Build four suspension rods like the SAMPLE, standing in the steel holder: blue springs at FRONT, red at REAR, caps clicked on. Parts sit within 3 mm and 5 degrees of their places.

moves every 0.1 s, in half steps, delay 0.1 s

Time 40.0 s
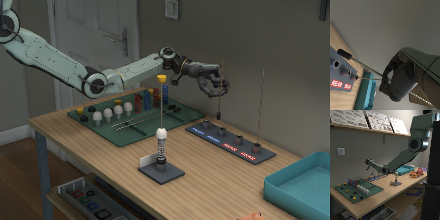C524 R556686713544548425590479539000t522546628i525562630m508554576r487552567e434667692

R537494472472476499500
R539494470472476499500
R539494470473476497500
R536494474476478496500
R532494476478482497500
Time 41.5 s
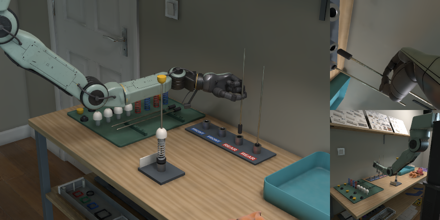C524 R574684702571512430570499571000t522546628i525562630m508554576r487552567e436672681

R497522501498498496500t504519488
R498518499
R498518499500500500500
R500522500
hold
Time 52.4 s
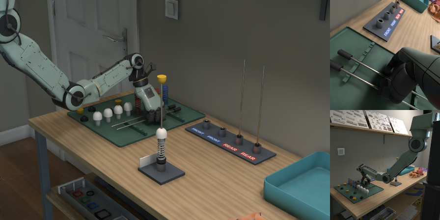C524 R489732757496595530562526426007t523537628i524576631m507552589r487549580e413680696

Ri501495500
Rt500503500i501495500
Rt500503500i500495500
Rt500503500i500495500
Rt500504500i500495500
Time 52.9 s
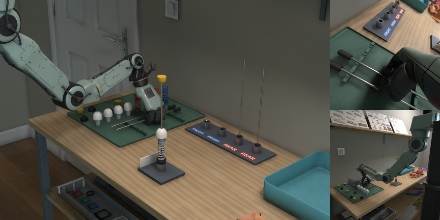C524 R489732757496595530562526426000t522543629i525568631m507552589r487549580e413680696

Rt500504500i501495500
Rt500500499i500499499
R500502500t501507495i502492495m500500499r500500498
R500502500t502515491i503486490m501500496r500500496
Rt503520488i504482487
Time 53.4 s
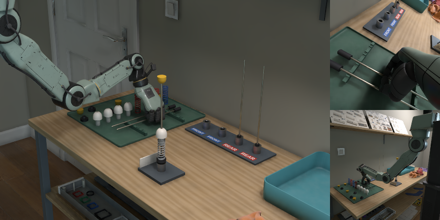C524 R489732756496595530562526426000t522545629i525565631m507552589r487549579e413680696

R500496500i503483488m500500496r500500497
R500492500i504483489m500500496r500500497
R500480500m500500496r500500497
R500468500m500500496r500501497
R500468500m500500496r500501497
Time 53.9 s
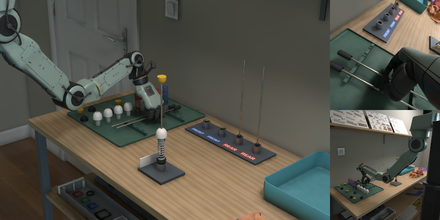C524 R489729756496595530562526426000t523546628i525563630m508552581r487549573e413680696

R500476500
R500488500m500501497r500501497
hold
R501498498
Rm500501499r500501498
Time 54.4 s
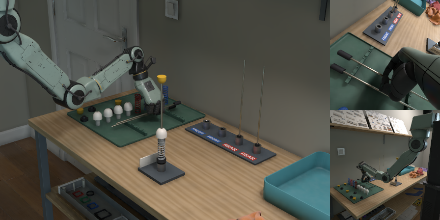C524 R489724757496595530562526426000t523546628i525563630m508553577r487551569e413679696

hold
hold
R506496499497498501500
R509490497493494500500
R520478491487488498500
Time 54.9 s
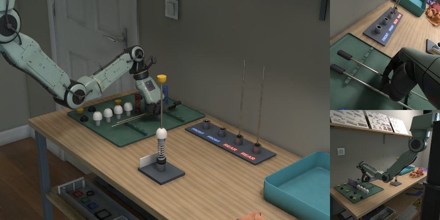C524 R490724756495596528563525426000t523546628i525563630m508554576r487552567e414679697

R529470488479484499500
R535464487475482498500
R537464484472480499500
R537462484471478500500
R539462485472478499500
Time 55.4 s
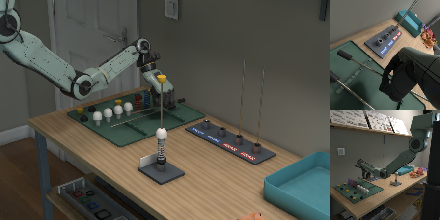C524 R499715751494600505575508434000t522546628i525563630m508554576r487552567e419672702

R539464485472478499500
R537466484472478499500
R537466484472478499500
R538468482472478499500
R538470482473478497500
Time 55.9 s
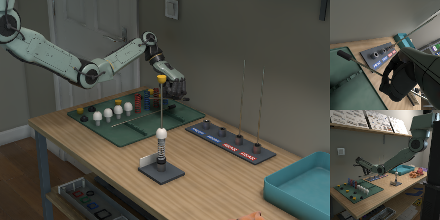C524 R510705746496597477588492452000t522546628i525563630m508554576r487552567e425663707

R537472484472478496500
R537472484471478498500
R535474482472478499500
R535476482472478499500
R535478482472478499500
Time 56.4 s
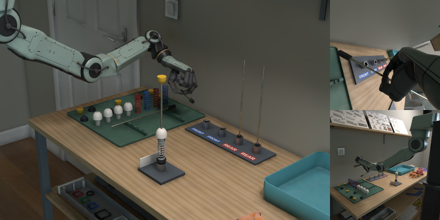C524 R521697740505587451595481476000t522546628i525563630m508554576r487552567e428658709

R535480482473478497500
R535480482473478497500
R535482482472478499500
R535484482472478499500
R536486481472478499500
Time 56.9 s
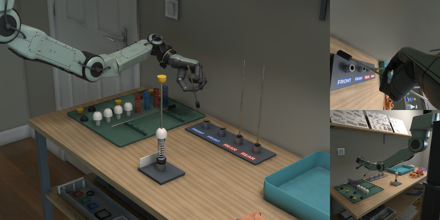C524 R532691734519571432597477502000t522546628i525563630m508554576r487552567e430657708

R535486480472476499500
R535486480472476499500
R535488480472478499500
R535490480472478499500
R535492480472478499500
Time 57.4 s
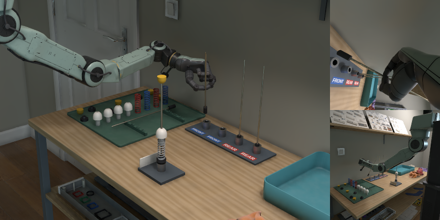C524 R543686729535550421594480529000t522546628i525563630m508554576r487552567e431660704

R533494479472478499500
R534494477472478499500
R534494477472476499500
R536492478475476498500
R531496478477480499500
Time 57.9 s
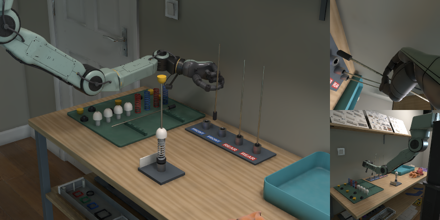C524 R553683723553527420584490553000t522546628i525563630m508554576r487552567e431666698

R528496480477482499500
R519498486484486499500
R512498493491492499500
R507498497496496499500
hold
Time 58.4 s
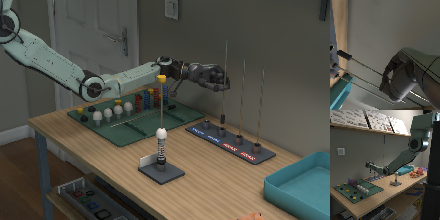C524 R560682719563515424577499564000t522546628i525563630m508554576r487552567e431670692

hold
R498508499
R499518497
R501522498
R500518500501500498500
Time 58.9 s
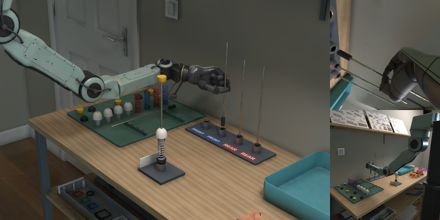C524 R560685719563515424577499564000t522546628i525563630m508554576r487552567e431670692

R500518500
R500518500
R500516500
R500512500
R500506500
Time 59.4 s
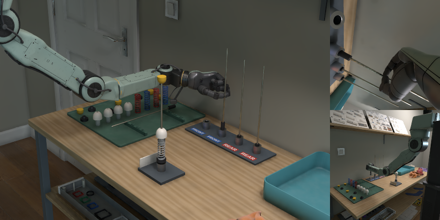C524 R560690719563514424577498564000t522546628i525563630m508554576r487552567e431670692

hold
hold
R500512500
R500522500
R500522500
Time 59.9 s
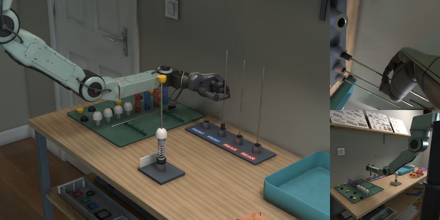C524 R560692719563515424577498564000t522546628i525563630m508554576r487552567e432669692

R500518500
hold
R500502500
hold
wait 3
R500502500
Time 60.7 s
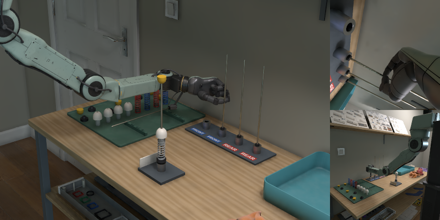C524 R560695719563514424577498564000t522546628i525563630m508554576r487552567e432669692

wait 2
R500504500t502510495i502491495
Rt501500500i500499500
Rt500499500i500501500
hold
R501502498t500499500i500501500
Rt500499500i500501500
Rt500494500i499506500m500500501r500500501
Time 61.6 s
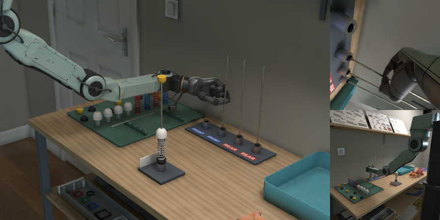C524 R560696719563515424577498564000t522545628i525564630m508554576r487552567e432669692

Rt500491500i498510500m500499506r500498506
Rt500494500m500500507r500497508
Rm500500507r500497508
Rm500500506r500499506
Rm500499506r500500504
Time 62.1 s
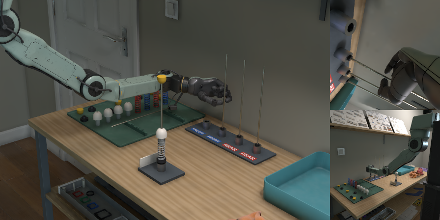C524 R560696719563515424577498564008t522537628i524575631m508554584r487548576e432669692

hold
hold
Rr500500501
hold
R497500501
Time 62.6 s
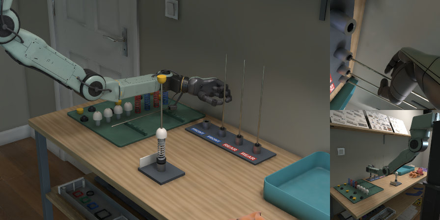C524 R560696719563514424577498564007t522537628i524575631m508553589r487548579e432668692

R492500509
R481500521
R467500536504504501500
R452504545510508499500m500500501
R448506540517514499500
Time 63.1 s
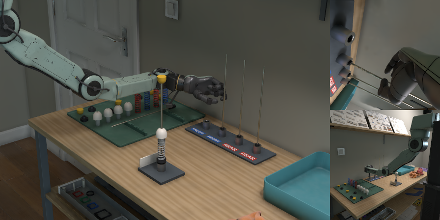C524 R554696725562517423578497563007t522537628i524575631m508553589r487548580e430669694

R449510527523518501500
R452510519526522500500
R454512513528524501500
R455510514528522501500
R456510512528522501500
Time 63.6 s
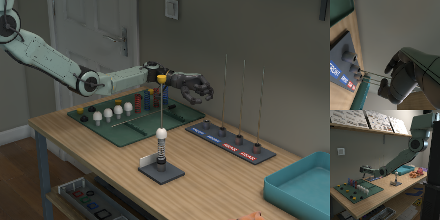C524 R541699730549533420587486547007t522537628i524575631m508553590r487548580e426668701

R455510511528524501500
R456510509528524501500
R456512512528522501500
R456512512528522501500
R459512512528522501500
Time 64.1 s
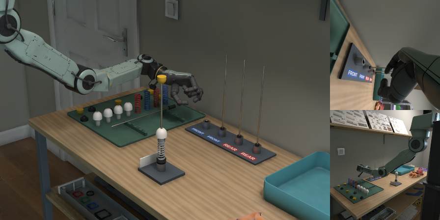C524 R526704734531558424595477520007t522537628i524575631m508553590r487548580e422668704

R460512514528522501500
R460512514527522503500
R462510514527522503500
R464512515528522501500
R463512516528522501500
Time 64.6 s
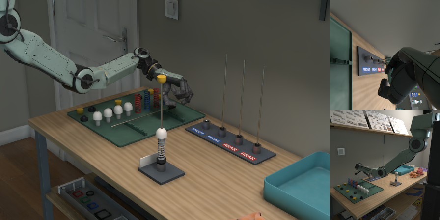C524 R514708738515577438597476494007t522537628i524575631m508553590r487548580e420668706

R465512518528522501500
R467512517528522501500
R467514517527522503500
R468512520527522503500
R470512521528522501500
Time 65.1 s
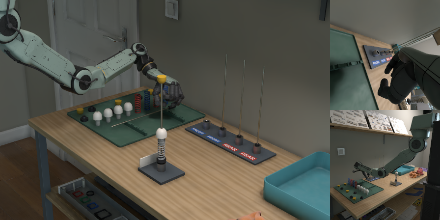C524 R504713744503591459593483468007t522537628i524575631m508553590r487548580e418669706

R472514520528522501500
R472514520528522501500
R473514523528522501500
R473514523528522501500
R473514523528522501500
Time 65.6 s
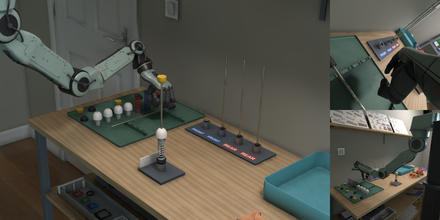C524 R496717751496599486584496446007t522537628i524575631m508553590r487548580e417671706

R473516523528522501500
R475516524528520501500
R473516523528520501500
R473514523528522501500
R474514521525520502500
